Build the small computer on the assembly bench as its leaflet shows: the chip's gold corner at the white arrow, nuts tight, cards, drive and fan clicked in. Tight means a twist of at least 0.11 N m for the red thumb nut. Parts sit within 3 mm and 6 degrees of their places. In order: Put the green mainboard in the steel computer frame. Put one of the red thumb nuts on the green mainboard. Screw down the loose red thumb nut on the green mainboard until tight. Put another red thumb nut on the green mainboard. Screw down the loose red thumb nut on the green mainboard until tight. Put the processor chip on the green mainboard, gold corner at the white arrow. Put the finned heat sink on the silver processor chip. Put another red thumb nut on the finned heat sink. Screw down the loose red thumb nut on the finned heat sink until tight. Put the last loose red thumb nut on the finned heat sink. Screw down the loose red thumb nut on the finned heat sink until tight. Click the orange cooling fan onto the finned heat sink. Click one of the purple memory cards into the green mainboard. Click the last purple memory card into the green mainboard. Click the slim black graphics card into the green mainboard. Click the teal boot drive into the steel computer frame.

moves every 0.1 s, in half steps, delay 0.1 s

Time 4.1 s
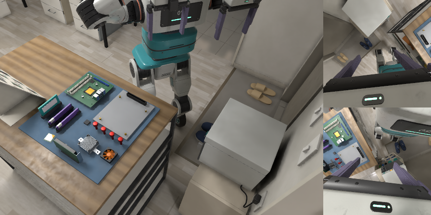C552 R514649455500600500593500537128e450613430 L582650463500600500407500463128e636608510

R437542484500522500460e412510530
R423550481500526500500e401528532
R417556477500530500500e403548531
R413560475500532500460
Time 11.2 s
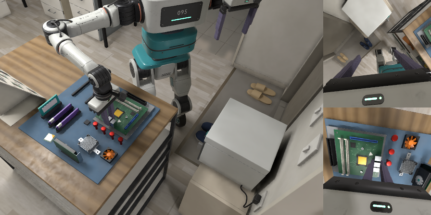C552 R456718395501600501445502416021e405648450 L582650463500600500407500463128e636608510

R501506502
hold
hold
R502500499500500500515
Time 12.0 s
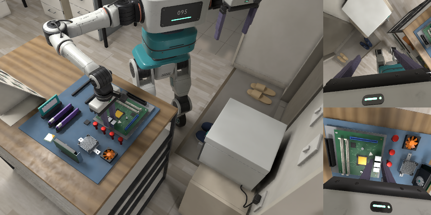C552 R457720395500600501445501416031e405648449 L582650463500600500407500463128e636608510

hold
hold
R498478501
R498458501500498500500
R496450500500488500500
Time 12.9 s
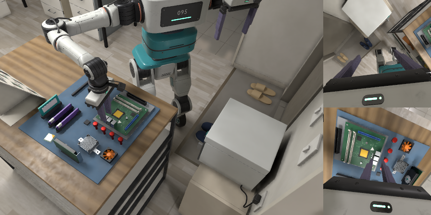C552 R454708394501600501468501405031e405647450 L582650463500600500407500462128e636608510

R476498493498438501500
R473498492498438501500
R473498492500438500500
R474498494500438500500
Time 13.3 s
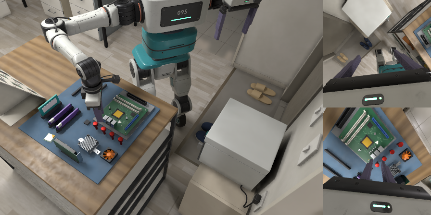C552 R448707392500600500515500401031e403647452 L582650463500600500407500463128e636608510

R476500493498440501500
R478512494498446501500
R481524494500454500500
R489528497500474500500
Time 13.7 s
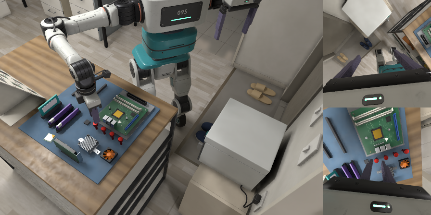C552 R443709391500600500555500416031e402648454 L582650463500600500407500463128e636608510

R497528499
R500518500
hold
hold
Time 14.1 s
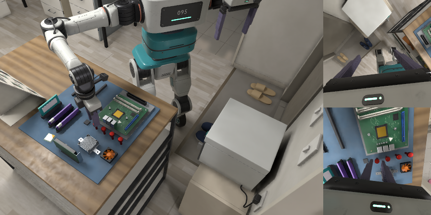C552 R442714391500600500561500421031e402649454 L582650463500600500407500462128e636608510

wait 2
R501512502501498502500
R501524502499498503500
R500528500
R500524500
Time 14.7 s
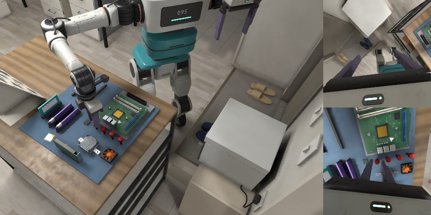C552 R442716391499600500561501421031e402649454 L582650463500600500407500462128e636608510

R500514500
hold
hold
R500500500500500500468
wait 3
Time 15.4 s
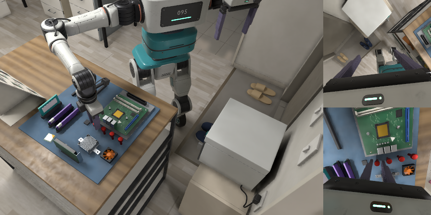C552 R442720391499600500561500421031e402649454 L582650463500600500407500463128e636608510

hold
hold
hold
hold
R500480500
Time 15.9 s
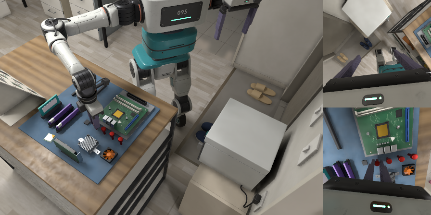C552 R442720391499600500561500421018e402649454 L582650463500600500407500463128e636608510

R501462502500496500500
R504456511500472500500
R505462522502444499500
R505468527502426499500
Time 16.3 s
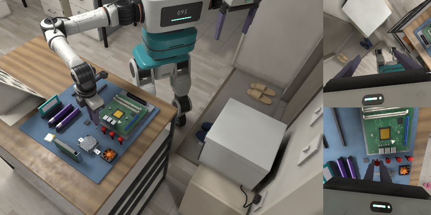C552 R442712392499600499573500431018e401649455 L582650463500600500407500462128e636608510

R506474531502418499500
R507476533500416500500
R506482531501420502500
R506498524501436502500
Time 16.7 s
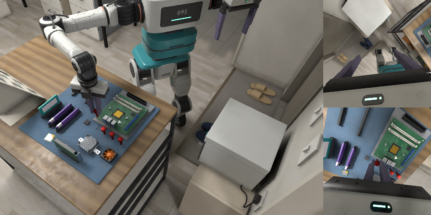C552 R444706399500600499599500486018e399648459 L582650463500600500407500463128e636608510

R504518516502456499500
R502526508502478499500
R501524502
R500514500
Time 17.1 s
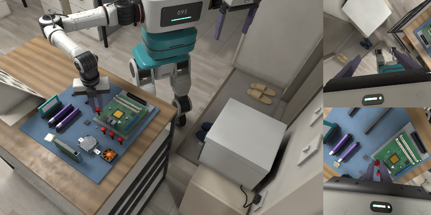C552 R444709402500600500599500514018e398649461 L582650463500600500407500463128e636608510

hold
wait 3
R500502500
R500506500499498498500
R500508500
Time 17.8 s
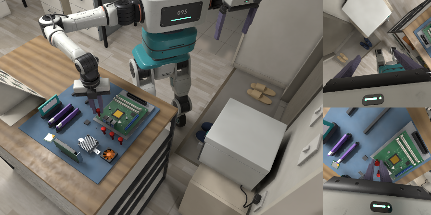C552 R444711402500600500599500514018e398649461 L582650463500600500407500463128e636608510

R500508500
R500510500
R500510500
R500508500
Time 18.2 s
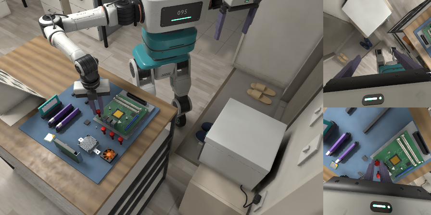C552 R444713402501600500599499515018e398649461 L582650463500600500407500462128e636608510

hold
hold
R500502500500546500500
R500502500500592500500
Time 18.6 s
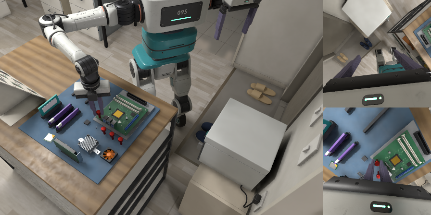C552 R444714402501600500599500515018e398649461 L582650463500600500407500462128e636608510

R500502500500610500500
R500502500502612499500
R500502500502610499500
R500502500500610500500
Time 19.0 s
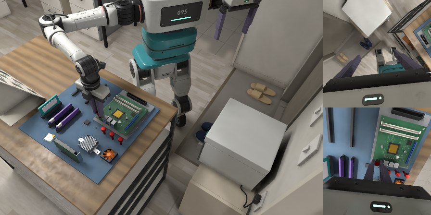C552 R444714402500600500582500442018e398649461 L582650463500600500407500463128e636608510

R500502500500610500500
R500502500501610497500
R500502500501610497500
R500500500500610500500
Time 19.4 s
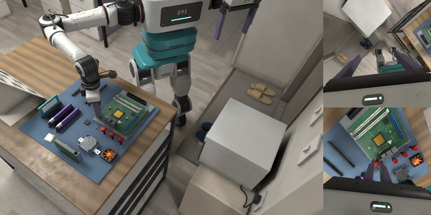C552 R444714402500600500512500401018e398649461 L582650463500600500407500462128e636608510

R500500500500610500500
R500500500502610499500
R502500499502610499500
R500500500500608500500
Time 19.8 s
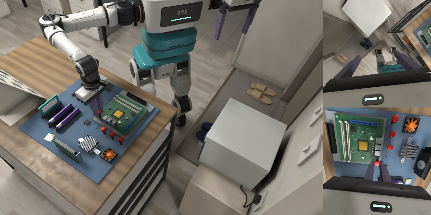C552 R444714402500600500434500425018e398649461 L582650463500600500407500462128e636608510

R500500500499608498500
R500500500501610497500
R500500500502610499500
R500500500502610499500
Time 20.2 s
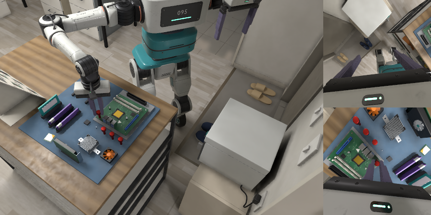C552 R444714402500600500400500498018e398649461 L582650463500600500407500462128e636608510

R500500500500610500500
R500500500500610500500
R500500500502610499500
R500500500500610500500
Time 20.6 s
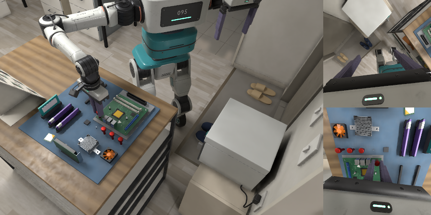C552 R444714402500600500432500573018e398650461 L582650463500600500407500463128e636608510

R500500500500610500500
R500500500500610500500
R500500500500610500500
R500500500500602500515
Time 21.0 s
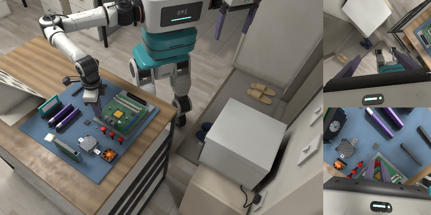C552 R444714402500600500509500600018e398650461 L582650463500600500407500463128e636608510

R500500500500564500509
R500502500
hold
R500500500500500500500
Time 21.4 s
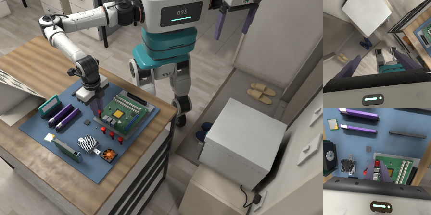C552 R444714402500600500555500584026e398650461 L582650463500600500407500463128e636608510

R500500500
hold
hold
R500500500500450500500
R500500500500402500500
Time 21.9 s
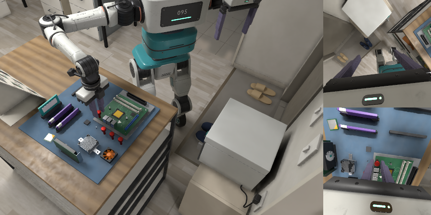C552 R444714402500600500555500584027e398650461 L582650463500600500407500463128e636608510

R500500500500386500500
R500500500500384500500
R500500500500382500500
R500500500498382501500
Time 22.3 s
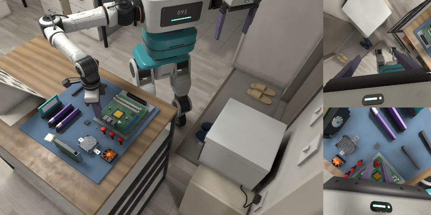C552 R444714402500600500489500599027e398650461 L582650463500600500407500462128e636608510

R500500500498384501500
R500500500500384500500
R500500500500384500500
R500500500500384500500
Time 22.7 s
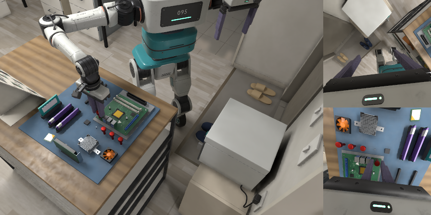C552 R444714402500600500410500544027e398650461 L582650463500600500407500462128e636608510

R500500500498384501500
R500500500498384501500
R500500500500384500500
R500500500500382500500
